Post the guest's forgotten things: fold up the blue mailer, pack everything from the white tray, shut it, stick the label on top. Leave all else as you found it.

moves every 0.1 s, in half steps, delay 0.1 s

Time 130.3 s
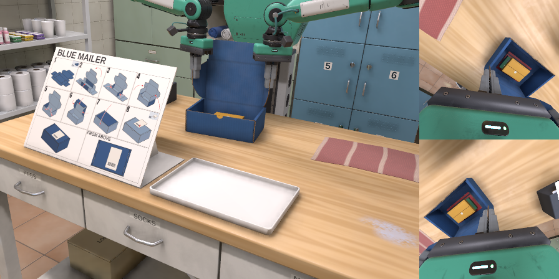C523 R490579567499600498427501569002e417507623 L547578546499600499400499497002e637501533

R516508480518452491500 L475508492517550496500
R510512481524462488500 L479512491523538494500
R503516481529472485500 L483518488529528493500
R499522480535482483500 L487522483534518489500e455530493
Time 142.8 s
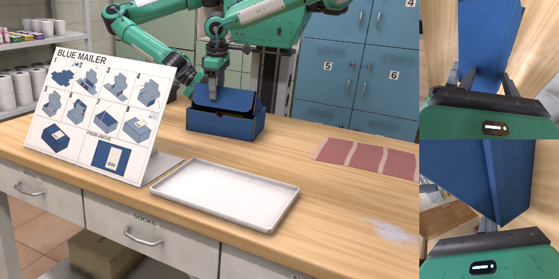C523 R513604577577557471447582520000e408543655 L508587549504599512465513407060e591495535

L504510509
L505514505504500499506
L505520505
L505524503500500500512
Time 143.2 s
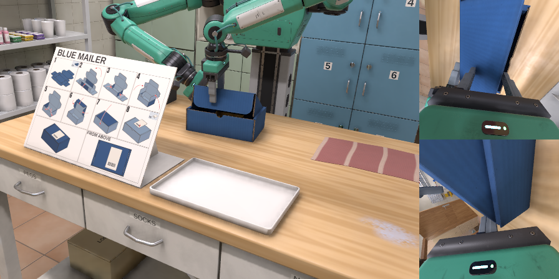C523 R512604577577557471447582520000e408543655 L508589550506599516465517408067e590497535

L502526501
L502524500498500500518
L500518492483500506500
L495508481468500512500e491470506
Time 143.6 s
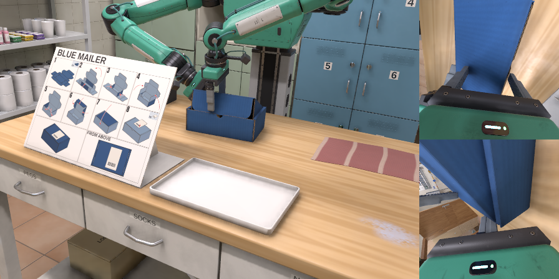C523 R512604577577557471447582520000e408543655 L508594550505599514465515407094e589500535

L496512483474500511500e487476507
L498518490
L501522494
L501520496
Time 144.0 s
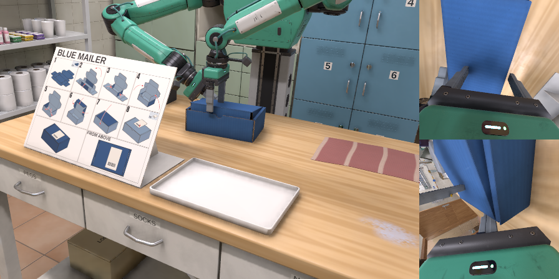C523 R513604577577557471447582520000e408543655 L507597547500600501465501406094e587496536

L501514498
L501508498
hold
hold
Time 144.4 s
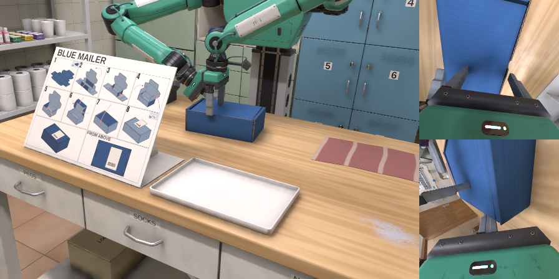C523 R513604577577557471447582520000e408543655 L507599547500600501465501406094e587498536

hold
R485480516 L501486498496500501500
R466460529 L504464499496500501460
R433438529 L519442503497500503460
R406426521500498502540 L541434508499500502460e547454497
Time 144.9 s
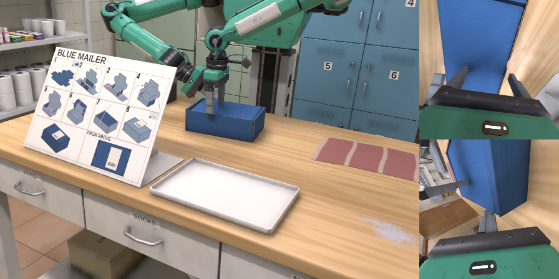C523 R509601579577557471447582520000e406541660 L507596547500600501465501406091e588496536

R387428520501492506500 L565448513500500502460e563458495
R382440523500486508500 L580468515501500504460e575470494
R379458536499476515500 L586482516503500503470e582476496
R374472550501468520500 L588480515503500503500
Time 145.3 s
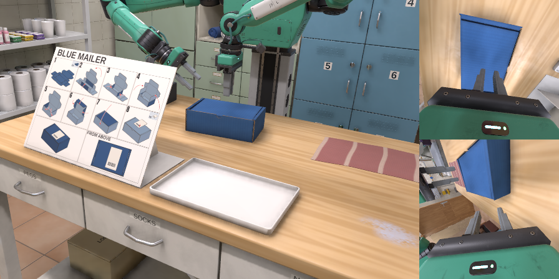C523 R486587585576560474443580518040e402530678 L519586549498600500465499406010e601487535

R375482560502462524500 L583482519
R372486565502460524500 L579482518500500502500
R369486563502460526500e499470531 L561486512500500502500
R375488562504460526500 L539492509
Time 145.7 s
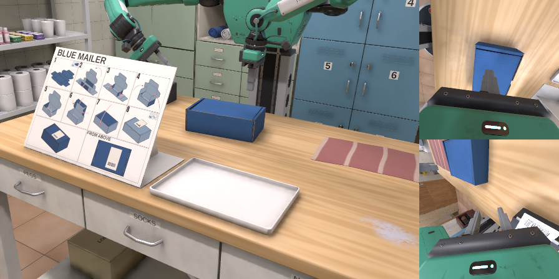C523 R459582597569572493428570501040e401523690 L536582552496600501465499406000e619483535

R395490551503468522500 L519496503
R425494537502476516500
R460496520502486508500
R487498507
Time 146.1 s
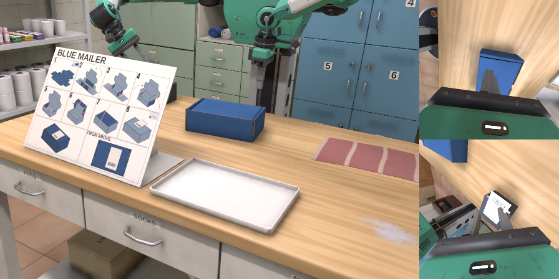C523 R437580608558581509420558485040e402519695 L541581553495600501465500406000e624482535

hold
R504498501500500502500
hold
hold
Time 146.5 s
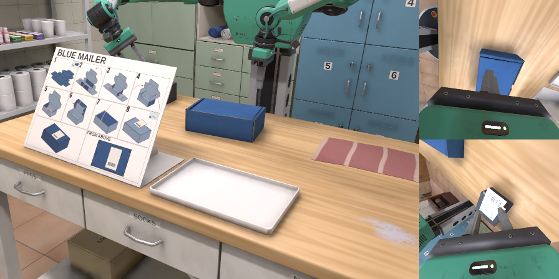C523 R436580609556582511420557484040e402519695 L542581553495600502465500406000e624482535

R498514499504500483505
R495530495507500463500
R490542494511500452500
R490546492513500445500
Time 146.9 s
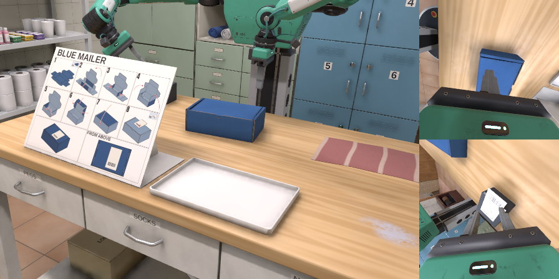C523 R435583609566574513428567485045e402521692 L542581553495600501465500406000e624482535

R490546494513500443500
R495544495511500446500
R517542502509500454500
R539534507507498469500e509538463
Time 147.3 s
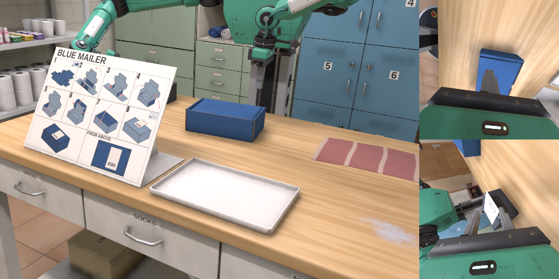C523 R432593607590540518460591492045e402532680 L541581553495600502465500406000e624482535

R543522508504498484500
R532508506501500496460
R520502505500500500460
R507498504500500502460
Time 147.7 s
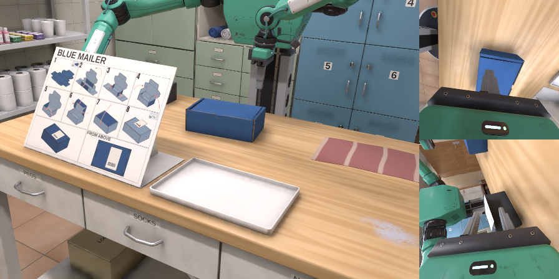C523 R439598608595526520475597494044e403537676 L542581553495600502465500406000e624482536

R502498501500500500478
hold
hold
hold
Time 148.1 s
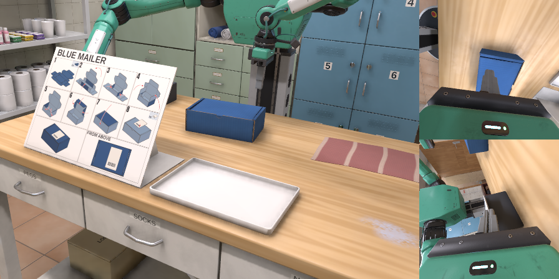C523 R440598608595525520476597494002e404537676 L541581553495600502465500406000e624482535

hold
R500490500
R500480500
R500464500
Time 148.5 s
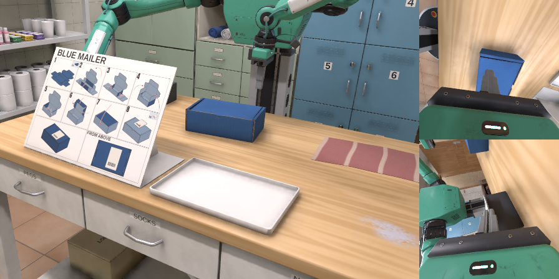C523 R440598608595525520476597494001e403537676 L541581553495600502465500406000e624482535

R504450499
R516428490
R531418476
R554442452501498498500
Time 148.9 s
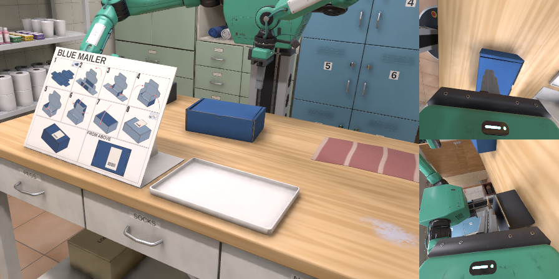C523 R441588607595525520475597494000e402533679 L541581553496600502465500406000e624482535

R578480431502496493500e508518432
R590500420502496493500e514528414
R590504420502498493500e520532413
R590504422501498494500e525534416
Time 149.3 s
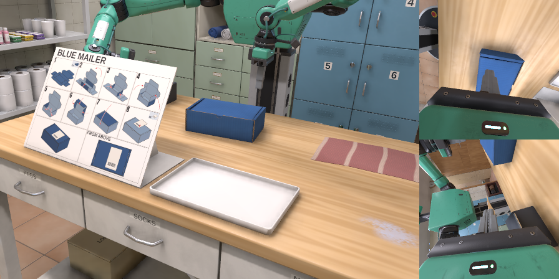C523 R455581594595522523478598495000e403535668 L541581553495600502465500406000e624482535

R590504424501498494500e531534408
R590504422501498494500
R589504420501498494500
R591504420502498493500
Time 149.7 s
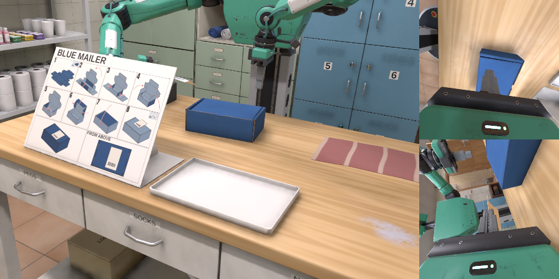C523 R473582577595517525484599496000e409542650 L541581553495600501465500406000e624482535

R590504422502498493500
R590504422501498494500
R588504423501498496500e570522407
R585504426501498496500e574516410
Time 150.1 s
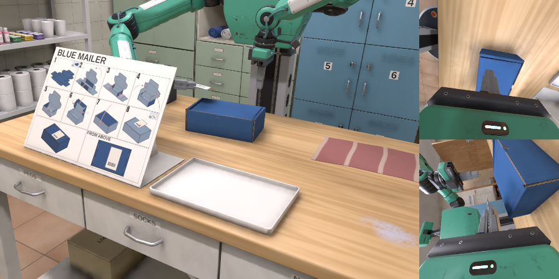C523 R492583559596512527489599497000e421549631 L542581553495600502465500406000e624482535

R580504431501498496500e578516415
R561504448501498496500
R539500468
R517498487
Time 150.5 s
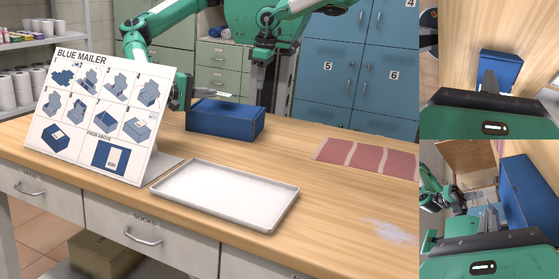C523 R508585544595508530493600498000e435552614 L542581553495600502465500406000e624482536

R506498499
hold
hold
hold
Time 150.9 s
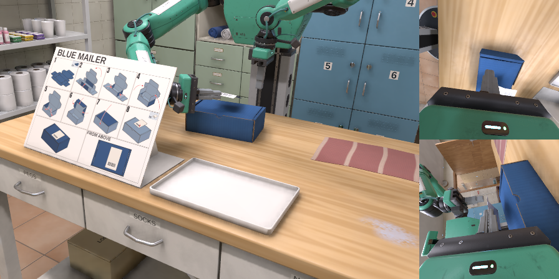C523 R510585542595508529493600498000e437552612 L542581553495600502465500406000e624482536

hold
hold
R497498503
hold
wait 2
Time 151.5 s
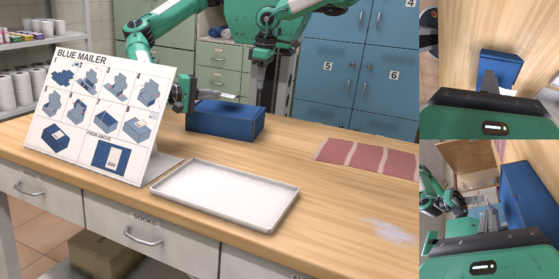C523 R510585542595508529493600498000e437552612 L542581553495600502465500406000e624482536

R501508504 L483506508
R501518504 L466512514e455508495
R500526502 L453518520e441510494
R500528500 L448518521e437514495
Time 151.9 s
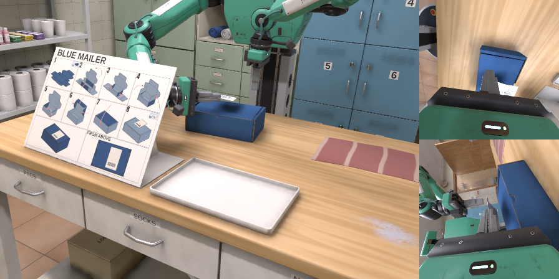C523 R510587542595508529493600498000e438553612 L537583554496600502465500406000e620483535

R500530502 L446520524e437518495
R501530504500500500500 L448520521e439520496
R501522504 L459516518e451514500
R502516501 L468514514
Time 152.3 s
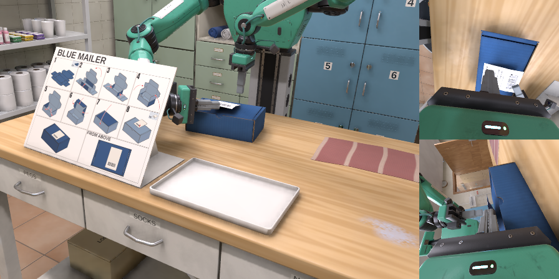C523 R509594542595507529493600498000e441556612 L526587559496600502465500406000e606485535

R502506501 L476530510
L480550509500500502500
L489556507
L497544503
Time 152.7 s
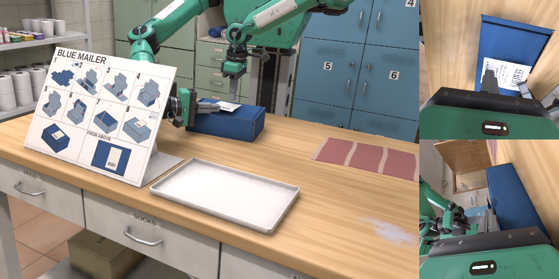C523 R510596542595507530493600498000e442557611 L521595561495600502465500406000e598490534

L502522501
hold
L503512503
hold
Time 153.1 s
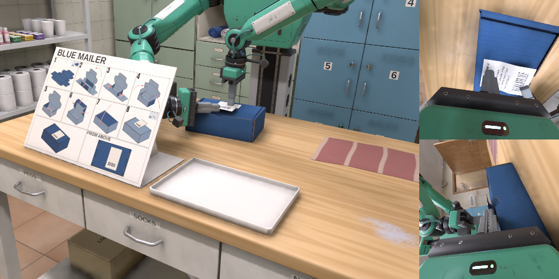C523 R510595542595507530493600497000e442557611 L520598561495600501465500406000e597494534

hold
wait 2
R502498500
hold
hold
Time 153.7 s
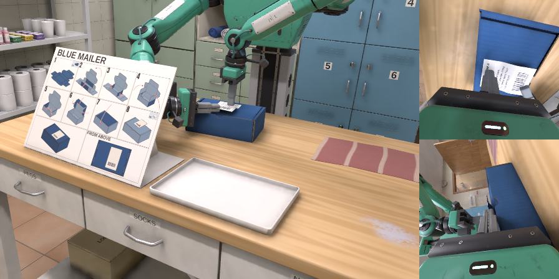C523 R510596542595507530493600498000e442557611 L520598561495600501465500406000e597494534

R502492500500500500510
R500488500500500500509
R491490496
R473492492
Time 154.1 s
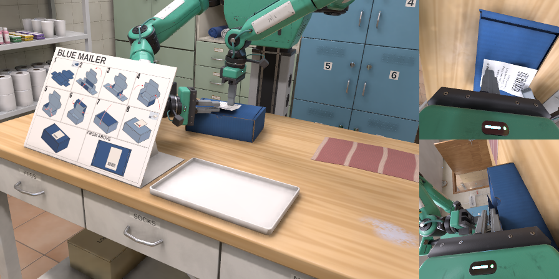C523 R509594542595507530493600497009e442557611 L520598561495600501465500406000e597494534

R441492494
R414490503
R404478520
R412464536 L502508501
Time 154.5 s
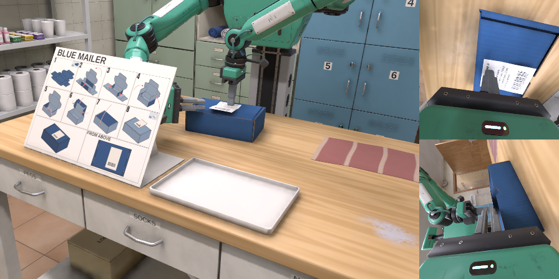C523 R495592541595507529493600498009e440555612 L520598561495600501465500406000e597494534

R418454545e441470543 L501494494e502496500
R423452546e445468543 L495478481
R437458538 L486480460
R458470529 L484496450
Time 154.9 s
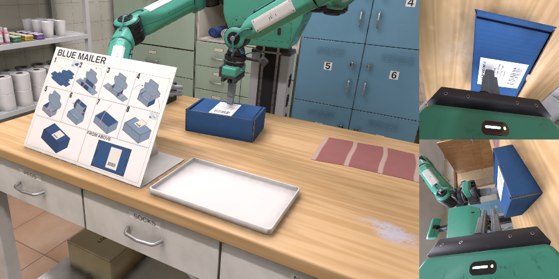C523 R478583551595508529493600497009e427549621 L519596558495600502465500406000e597492534

R479482515 L491516465
L499526486
L502518500
L500506502
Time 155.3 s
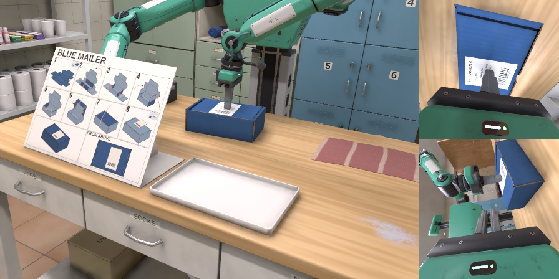C523 R474580553595507530493600497009e423547626 L517599552495600502465500406000e598496534

R502500501 L498492492
L493478479e500490502
L487482462
L485498454
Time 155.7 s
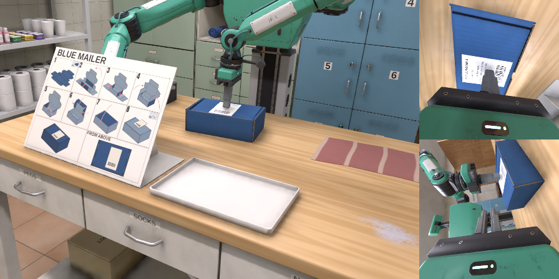C523 R474581553595507530493600498009e423547626 L516596548495600502465500406000e598495534

L490516467
L499526486
L502520500
hold
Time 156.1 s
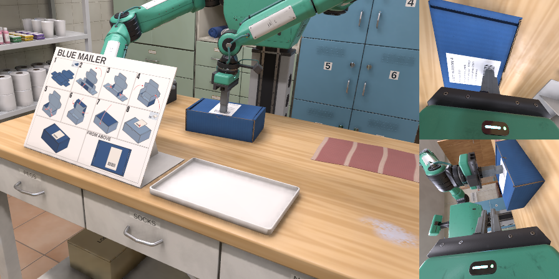C523 R474580553595507530493600497009e423547626 L513599543495600502464500407000e597498533

hold
hold
hold
hold
R502498501500500500540 L502484501
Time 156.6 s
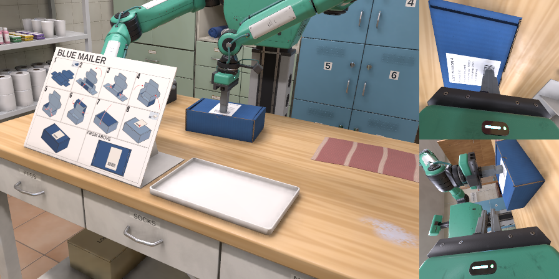C523 R474581553595507530493600497009e423547625 L513599543495600502465500407000e597498533

R502498500500500500540 L508458498500500500540e509476502
R502496501500500500531 L531430492498500500540e542452502
L559420488500500500538e570450501
L585424479e593458502
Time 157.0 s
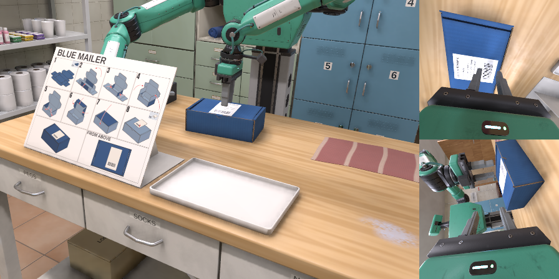C523 R474581553595507530493600498050e423547625 L517589541495600501464500407044e600492534

L596438472e602466506
L598446472500500500500e601474510
L589450476e596480513
L568460483e571486513
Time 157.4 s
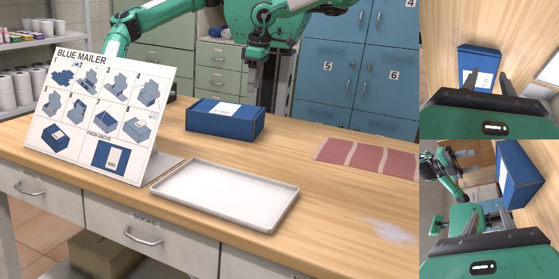C523 R474580553595507530493600498050e423547626 L537576535495600502464500407050e622484535

L545474489e544492510
L519488495
hold
L500500502
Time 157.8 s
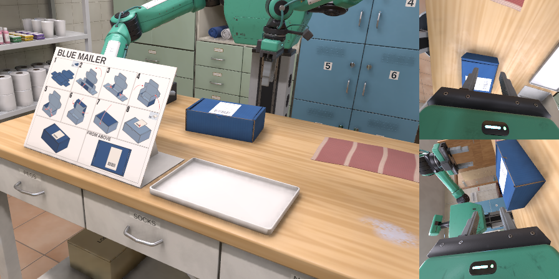C523 R474580553595507530493600498050e423547626 L545571533495600502464500407050e634481537

hold
hold
hold
hold
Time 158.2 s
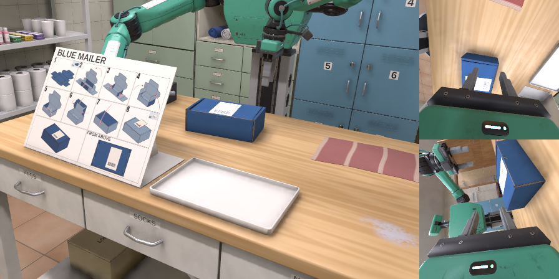C523 R474580553595507530493600498050e423547626 L545571533495600502464500407050e633481537

hold
hold
hold
hold
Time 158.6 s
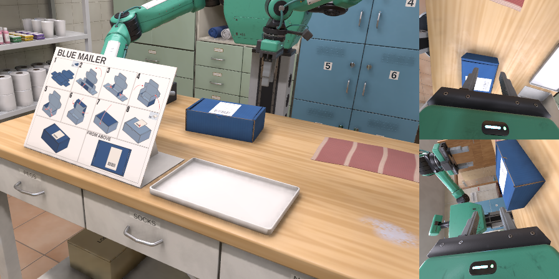C523 R474580553595507530493600498050e423547626 L545572533495600502464500407050e633481537

done
